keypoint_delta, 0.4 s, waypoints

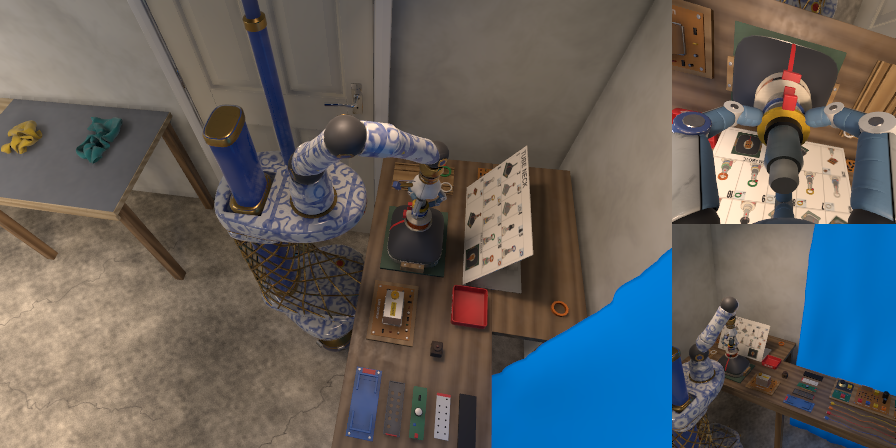R 183 1141 780, -7 100 1, 46 3 89, 48, tips 0 -32 135, 27 16 135, -28 16 134. Base. Camera 1366, -7 84 53, 100 8 0

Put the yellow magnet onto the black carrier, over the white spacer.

R496510500516501514503499487t500505498i494496498m506496498 B500500500
